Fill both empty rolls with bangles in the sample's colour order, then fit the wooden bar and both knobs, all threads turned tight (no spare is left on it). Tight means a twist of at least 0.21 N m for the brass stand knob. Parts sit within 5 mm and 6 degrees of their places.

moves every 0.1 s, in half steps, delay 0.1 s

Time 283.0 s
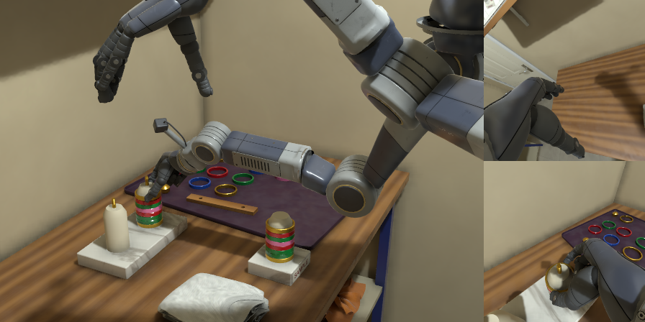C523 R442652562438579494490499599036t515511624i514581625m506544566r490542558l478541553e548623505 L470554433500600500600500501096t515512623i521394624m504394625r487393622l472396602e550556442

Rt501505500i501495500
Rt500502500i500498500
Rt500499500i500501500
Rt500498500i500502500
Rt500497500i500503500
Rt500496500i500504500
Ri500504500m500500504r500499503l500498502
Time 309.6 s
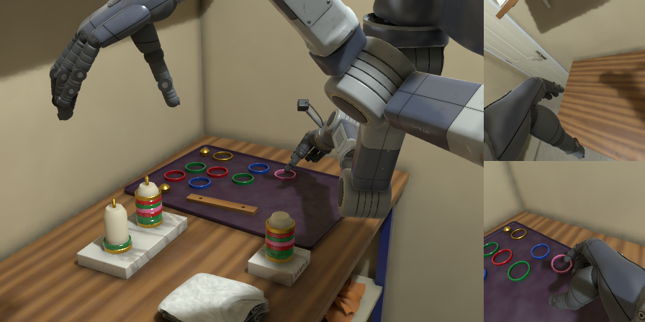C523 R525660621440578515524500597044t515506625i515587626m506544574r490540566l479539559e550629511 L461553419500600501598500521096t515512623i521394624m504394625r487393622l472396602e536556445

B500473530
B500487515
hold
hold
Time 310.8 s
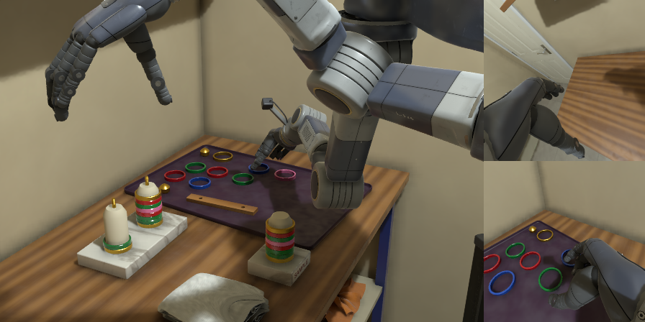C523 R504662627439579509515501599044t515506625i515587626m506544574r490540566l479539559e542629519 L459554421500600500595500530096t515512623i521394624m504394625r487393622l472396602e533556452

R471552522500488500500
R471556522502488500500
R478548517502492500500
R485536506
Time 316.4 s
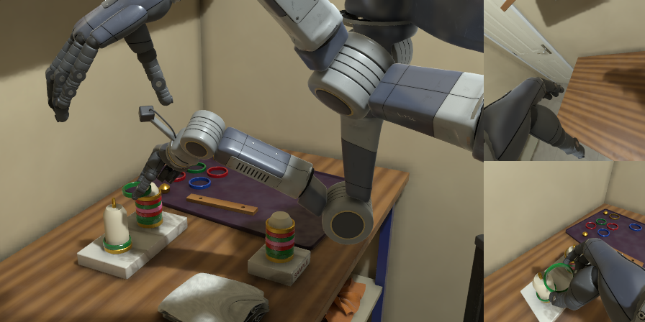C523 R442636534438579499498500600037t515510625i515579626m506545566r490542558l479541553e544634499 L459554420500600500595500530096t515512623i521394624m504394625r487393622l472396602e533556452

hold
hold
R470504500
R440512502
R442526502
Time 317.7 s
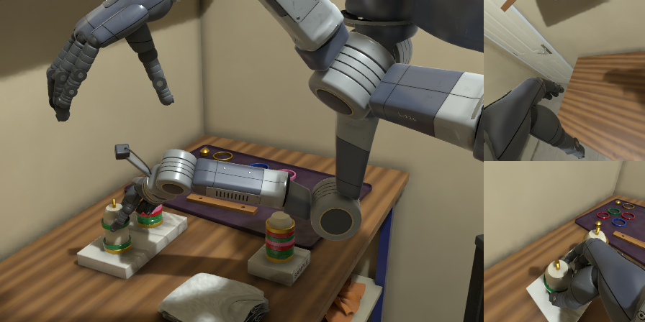C523 R429657535438579499498500600037t515510625i515579626m506545566r490542558l479541553e539633501 L459554421500600500595500530096t515512623i521394624m504394625r487393622l472396602e533556452

R504534498
R504520498
hold
hold
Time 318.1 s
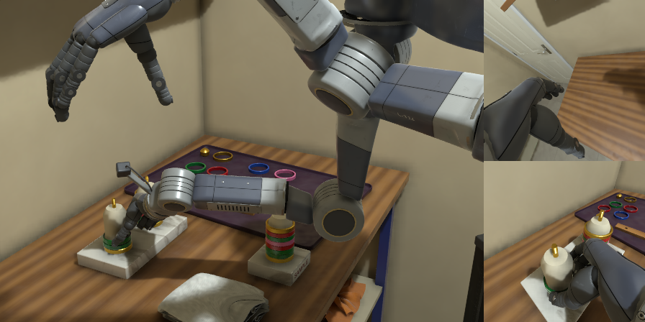C523 R430664535439579499499500600037t516510625i514579626m506545566r490542558l479541553e540633501 L459554421500600500595500530096t515512623i521394624m504394625r487393622l472396602e533556452

hold
Rt500504500i500496500
Rt500500499i500499500
Rt500498500i500501500
Rt500497500i500503500
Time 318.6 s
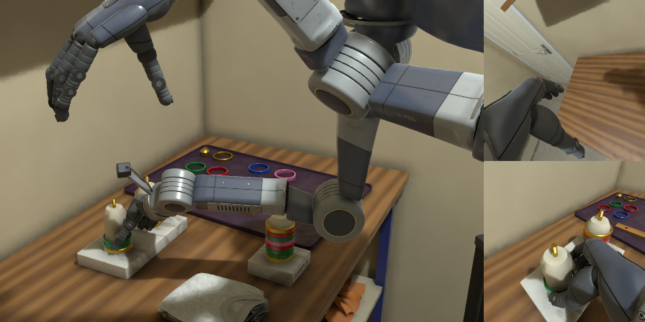C523 R430665535439579499499500600039t516509624i514580626m506545566r490542558l479541553e540633501 L459554421500600500595500530096t515512623i521394624m504394625r487393622l472396602e533556452

Rt500497501i500504500
Rt500497500i500507500m500499502r500500502l500500501
Rt499500500m500499505r500500503l500500503
Ri501503500m500500506r500500504l500498505
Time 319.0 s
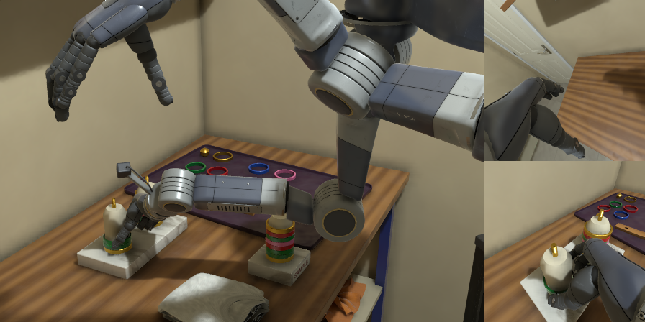C523 R430664535439579499499500600045t516505625i514586626m506544567r490542559l478541553e540633501 L459554421500600500595500530096t515512623i521394624m504394625r487393622l472396602e533556452

R510492499m500500505
R524480499m500500504r500500502l501499503
R540462501r500500502
R555442501500502500500l500500501
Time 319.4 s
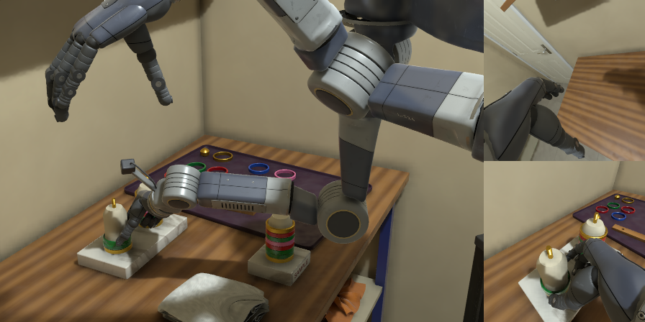C523 R433662535439579499499500600044t515506625i515587626m506544573r490542563l479539558e542633500 L459554421500600500595500530096t515512623i521394624m504394625r487393622l472396602e533556452

R566438514500506500500r500500502l500500501
R573452537500508500500r500499501
R574474559500510500500
R570494576500512500500r500499501
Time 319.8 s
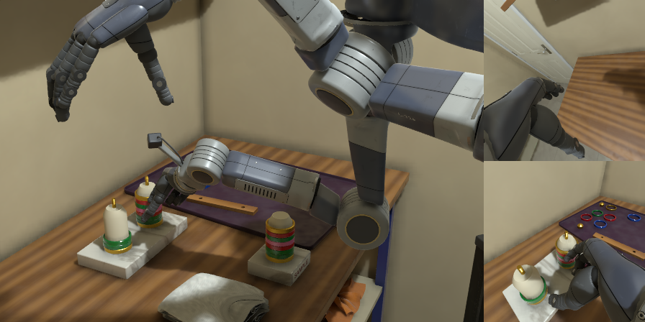C523 R447651541439579502503500600044t515506625i515587626m506544574r490541565l479539559e550634495 L459554420500600500595500530096t515512623i521394624m504394625r487393622l472396602e533556452

R565506582500512500500
R565510582500512500500
R563512583500512502500
R559510585502512502500
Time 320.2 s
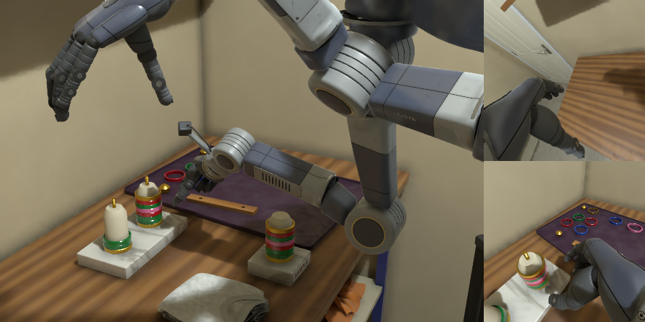C523 R462652559439579507512500599044t515506625i515587626m506544574r490540566l479539559e555634490 L459554421500600500595500530096t515512623i521394624m504394625r487393622l472396602e533556452

R554512590502512500500
R548510593500512500500
R542510593500510500500
R541510596500510500500
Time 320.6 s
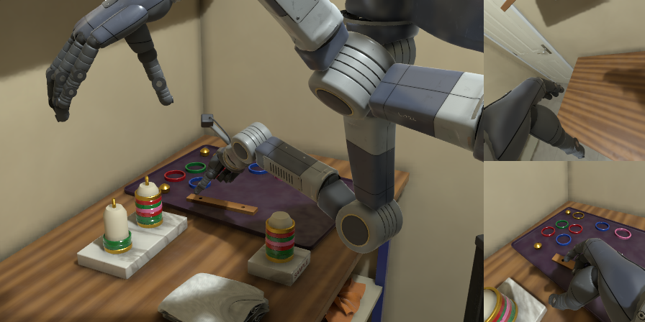C523 R473655580440579513521500598044t515506625i515587626m506544574r490540566l479539559e552634491 L459554420500600500595500530096t515512623i521394624m504394625r487393622l472396602e533556452

R537510598500512500500
R535510596502512500500e469496553
R531510597502512500500
R529510599500512500500
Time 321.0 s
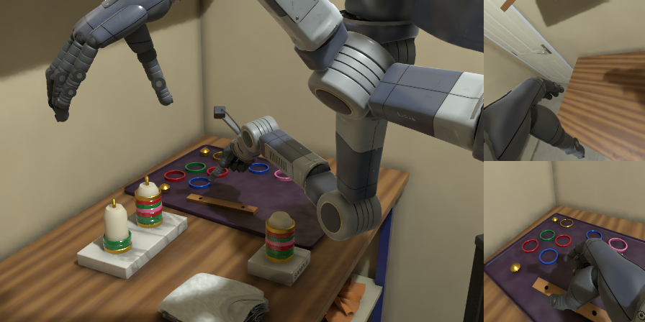C523 R480658602441579517529500596044t515506625i515587626m506544574r490540566l479539559e545634500 L459554421500600500595500530096t515512623i521394624m504394625r487393622l472396602e533556452

R525510600500512500500
R525510600502512500500
R520508594502512500500
R517508586500512500500
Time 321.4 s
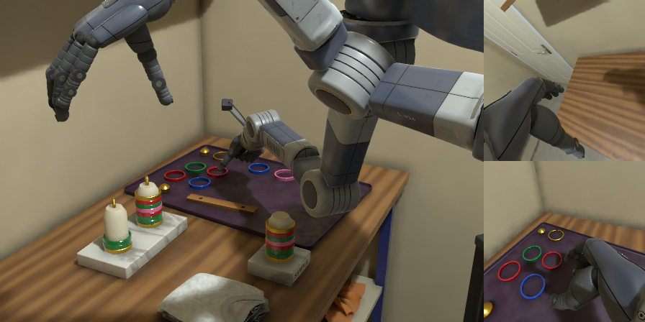C523 R485661625443579522537500593044t515506625i515587626m506544574r490540566l479539559e537630514 L459554421500600500595500530096t515512623i521394624m504394625r487393622l472396602e533556452

R514504561500508500500
R507500525
hold
hold
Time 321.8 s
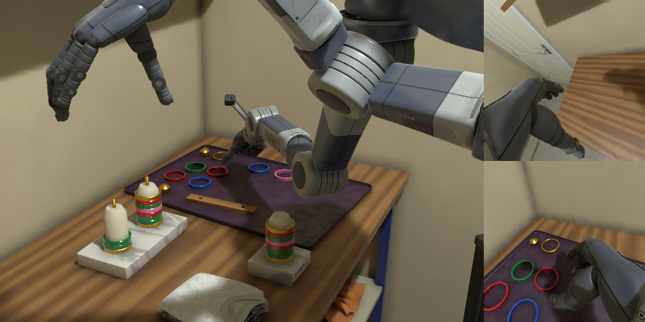C523 R487662636444579525541501591044t515506625i515587626m506544574r490540566l479539559e534625525 L459554421500600500595500530096t515512623i521394624m504394625r487393622l472396602e533556452

hold
hold
R484524514
R468548530
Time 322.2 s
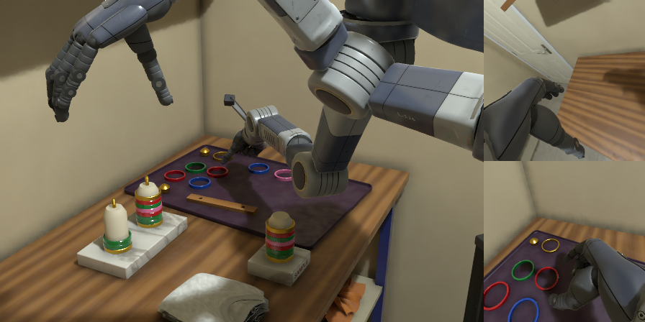C523 R487663636444579525541500591044t515506625i515587626m506544574r490540566l479539559e533626525 L459554420500600500595500530096t515512623i521394624m504394625r487393622l472396602e533556452

R466554531
R471548522
R481536512502500500500
R491524505
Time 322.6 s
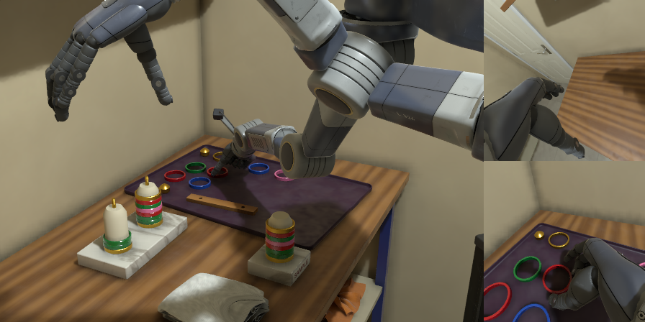C523 R479674642444579525541500591044t515506625i515587626m506544574r490540566l479539559e528619533 L459554421500600500595500530096t515512623i521394624m504394625r487393622l472396602e533556452

R498512498
hold
hold
Rt499502500i500498500
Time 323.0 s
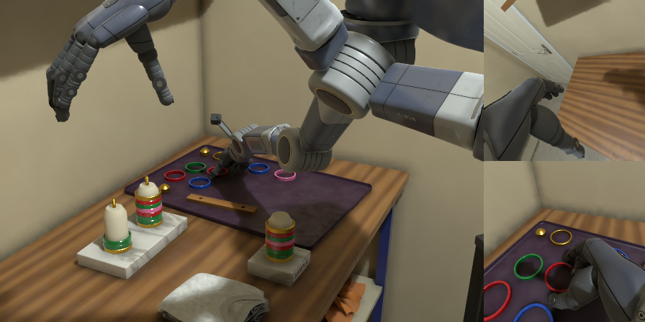C523 R478677643444579525541500591044t516507625i515587626m506544574r490540566l479539559e527617536 L459554420500600500595500530096t515512623i521394624m504394625r487393622l472396602e533556452

Rt499510500i500490500
hold
Rt499510500i500490500
Rt499499499i500499499
Rt499503499i500495499m500500498r500500498l500500498
Rt499504499m500500497r500500497
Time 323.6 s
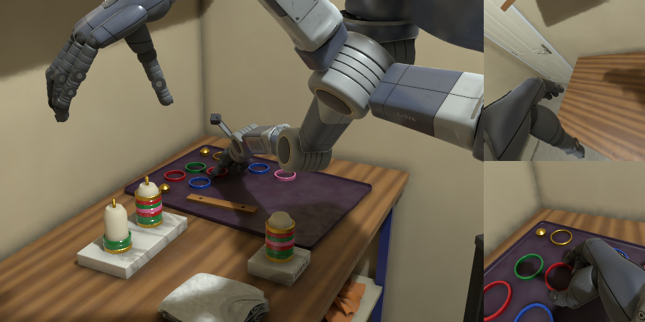C523 R478677643444579525541500591037t516511625i515582625m506544574r490540566l479539559e526617536 L459554420500600500595500530096t515512623i521394624m504394625r487393622l472396602e533556452

Rt499507500i500493500m500500497l501500497
R504500498i500493500m500500497r500500497
Rt499507500m500500497r500500497l501500498
Rm500500497l500500498
Rm500500497r500500497l500500498
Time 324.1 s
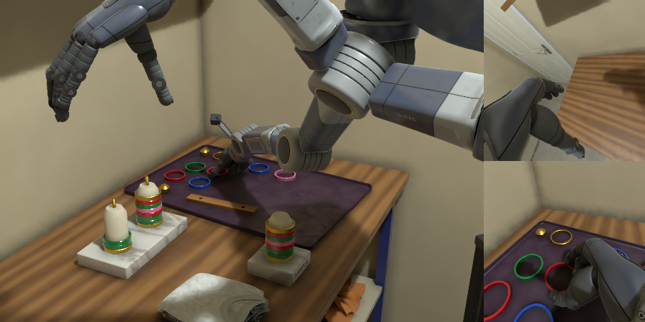C523 R478677643444579525541500591036t516511625i515581625m506544569r491540561l479539556e526617536 L459554420500600500595500530096t515512623i521394624m504394625r487393622l472396602e533556452

R504498498
R504494498
R504490498m500500498r499501499l500501499
R502482498
R501472496
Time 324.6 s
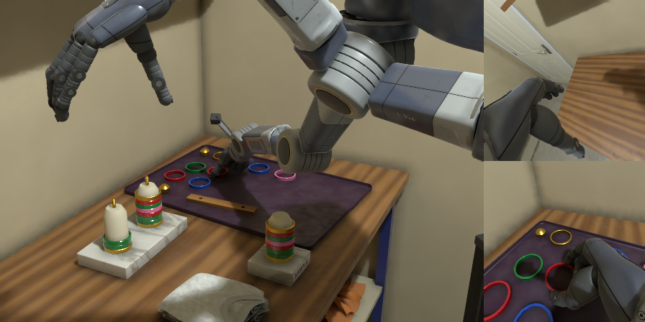C523 R478676643444579525541500591036t515511625i515581625m506544566r490540559l479540554e527617535 L459554421500600500595500530096t515512623i521394624m504394625r487393622l472396602e533556452

R501458492
R495440478500496500500e512516480
R490420467500492500500e515520474
R488410455500490500500e511520472
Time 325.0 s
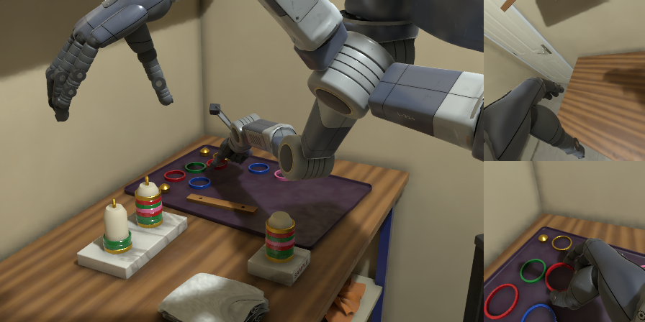C523 R477667641444579525540499592036t515511625i515581625m506544565r490541559l478540553e528620531 L459554421500600500595500530096t515512623i521394624m504394625r487393622l472396602e533556452

R485406447500490500500e507518473
R483404446500490500500
R481402446498488500500
R483402448498488500500
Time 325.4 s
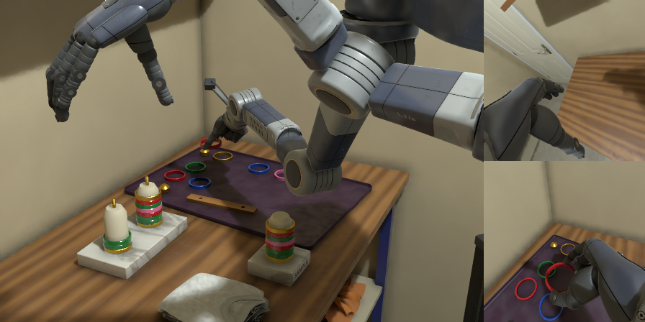C523 R474647630442579521533499594036t515511625i515581625m506544565r490541559l478540553e530625525 L459554420500600500595500530096t515512623i521394624m504394625r487393622l472396602e533556452

R479408446500490500500
R461422445500490500500
R438440445500490500500
R417470452500490500500
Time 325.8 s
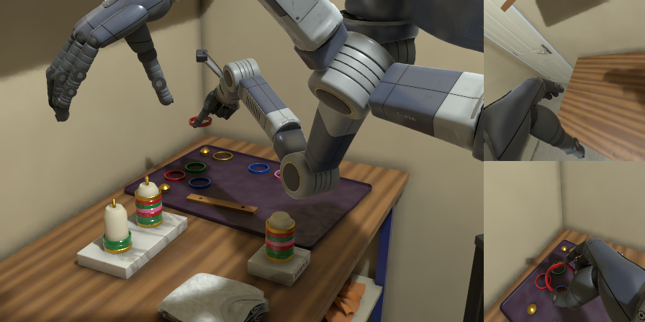C523 R467628618441579516526499597036t515511625i515581625m506544565r490541559l478540553e528624523 L459554421500600500595500530096t515512623i521394624m504394625r487393622l472396602e533556452

R404496458498490500500e473486508
R400508461498490500500
R400508463500490502500
R404508456500490502500
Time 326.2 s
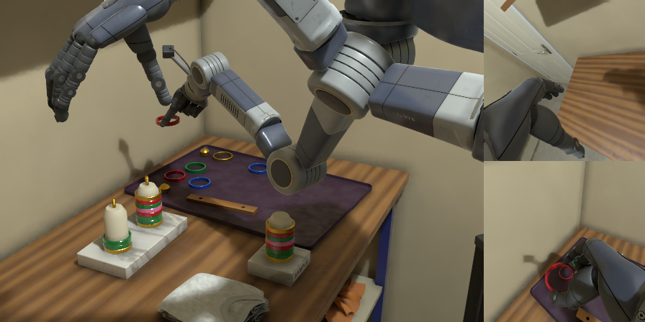C523 R447626608440579511518500598036t515511625i515581625m506544565r490541559l478540553e521621525 L459554421500600500595500530096t515512623i521394624m504394625r487393622l472396602e533556452

R410510447500490500500
R426512431500490500500
R443512415500490502500
R469514401500490502500
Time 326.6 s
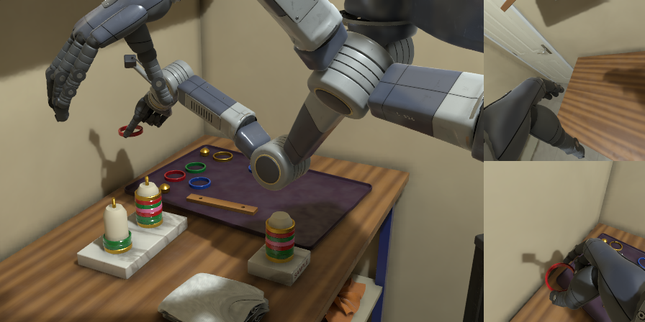C523 R426628596439579506511500599036t515511625i515581625m506544565r490541559l478540553e514619523 L459554421500600500595500530096t515512623i521394624m504394625r487393622l472396602e533556452

R495514396502490500500e525528462
R515514395500490500500e540532463
R527512396500490500500
R539512398500488500500
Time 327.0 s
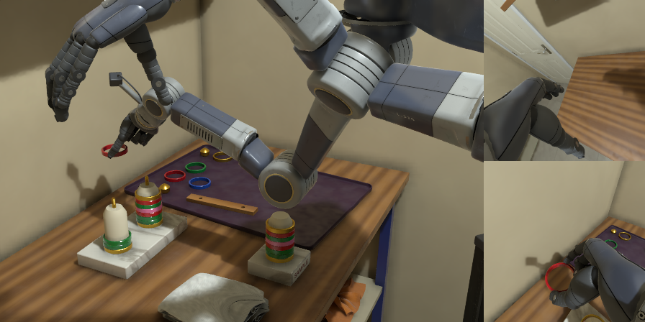C523 R423632573439579502503500600036t515511625i515581625m506544565r490541559l478540553e519625514 L459554420500600500595500530096t515512623i521394624m504394625r487393622l472396602e533556452

R547512399498488500500
R552512402498490500500
R554510406500490500500
R553508414500490500500
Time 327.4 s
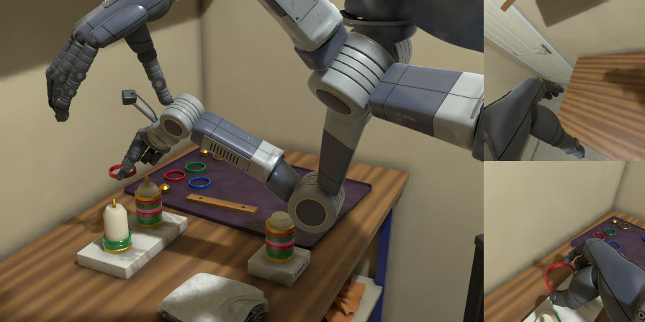C523 R432635551439579497495500600036t515511625i515581625m506544565r490541559l478540553e532631504 L459554421500600500595500530096t515512623i521394624m504394625r487393622l472396602e533556452

R547508429500492500500t501507500r500501499
R529506458
hold
hold
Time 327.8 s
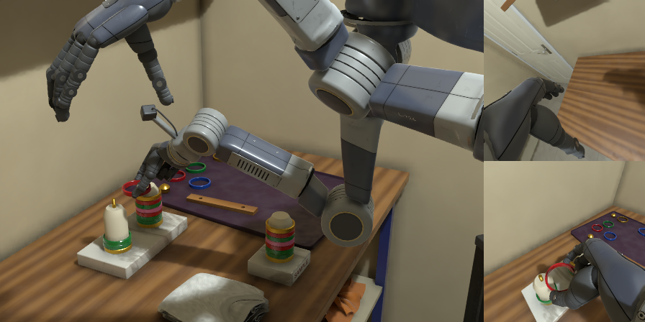C523 R441637536439579495490499600036t516512625i515581625m506544565r490541558l478540553e544634497 L459554420500600500595500530096t515512623i521394624m504394625r487393622l472396602e533556452

L502500500
R498498498
R475500495
R451506492
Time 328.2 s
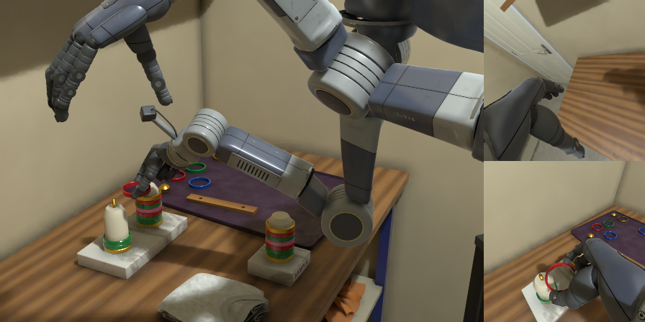C523 R441637536439579494490500600036t516512625i515581625m506544565r490542558l479540553e544634497 L459554421500600500595500530096t515512623i521394624m504394625r487393622l472396602e533556452

R449520493
R459536495
R479542497500500500500
R496544497
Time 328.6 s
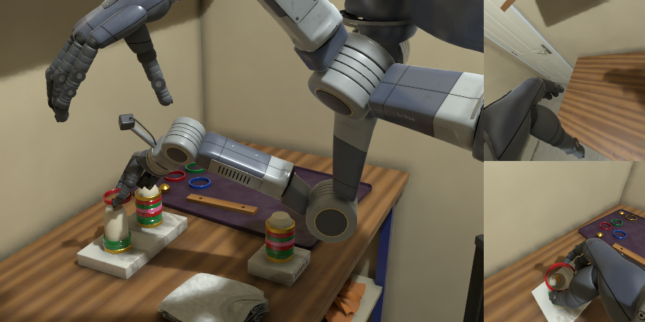C523 R430642535439579494490500599036t516512625i515581625m506544565r490542558l479540553e536633500 L459554421500600500595500530096t515512623i521394624m504394625r487393622l472396602e533556452

R502544498
R504544499
R504544499
R502544500
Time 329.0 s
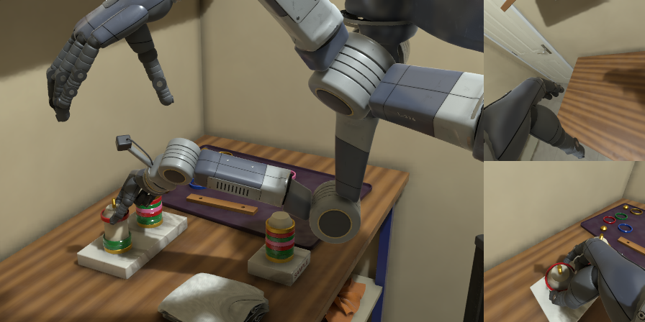C523 R429652535439579494490500599036t516512625i515581625m506544565r490542558l479540553e539633499 L459554421500600500595500530096t515512623i521394624m504394625r487393622l472396602e533556452

R502538498
R504530498498498500500
R504516498
R504504499500500500500
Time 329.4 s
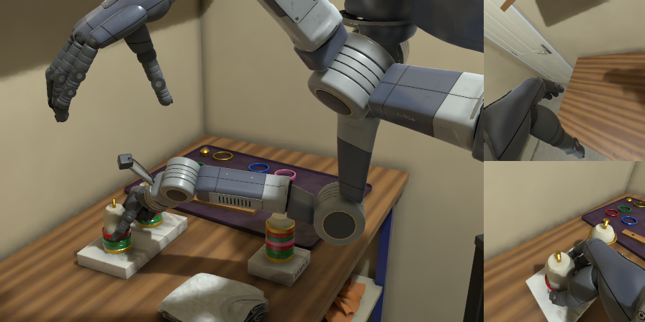C523 R429661535439579493489500599036t516512625i515581625m506544565r490542558l479540553e540633498 L459554421500600500595500530096t515512623i521394624m504394625r487393622l472396602e533556452

hold
hold
Rt500505500i501495500
Rt500502500i500498500
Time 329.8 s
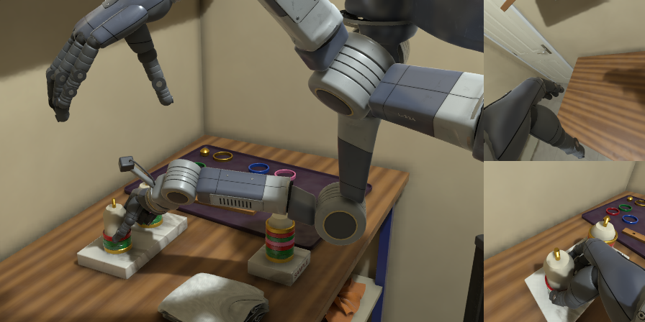C523 R429662535439579493489501599036t516512625i515581625m506544565r490542558l479540553e541633498 L459554421500600500595500530096t515512623i521394624m504394625r487393622l472396602e533556452

Rt500499500i500501500
Rt500498500i500502500
Rt500497500i500503500
Rt500496500i500504500
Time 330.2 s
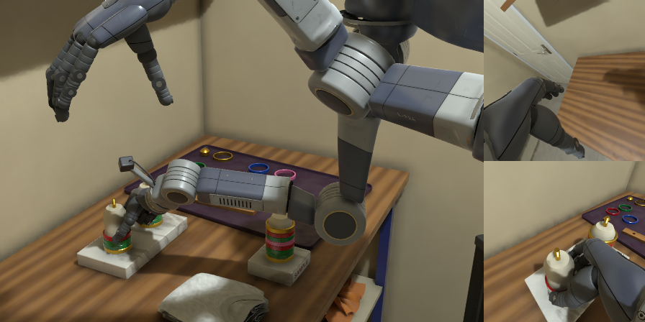C523 R429662535439579493489501599038t516510625i515583626m506544565r490542558l479540553e541633498 L459554421500600500595500530096t515512623i521394624m504394625r487393622l472396602e533556452

Ri500504500m500500504r500499503l500499502
Rm500500506r500498503l501498503
R504496499m500500506r500499506l501498503
R516486500t499500500m500500505l501499503
